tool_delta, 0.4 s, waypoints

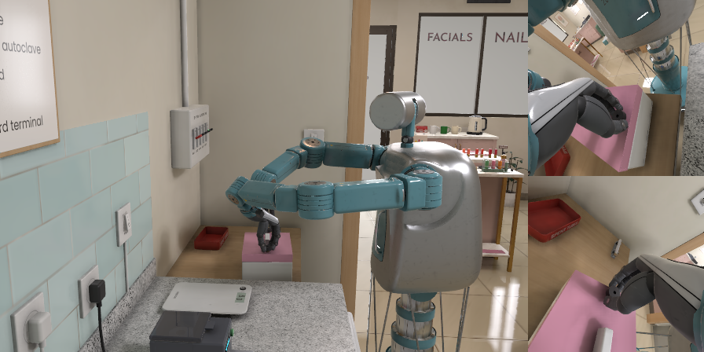R 14 525 1630, 1 100 0, 25 0 97, 18, tips 16 30 124, 21 62 125, 4 63 125. L 17 524 1445, 0 100 -1, -70 0 -71, 19, tips 15 -31 124, 22 -64 125, 4 -65 125. Base. Camera 1508, 0 20 98, 100 -1 0

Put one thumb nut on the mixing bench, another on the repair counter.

R499500499499500410485t501519494i500486495m501492497 L500498500500500408485t502481494i499512496m500507498 B500500500
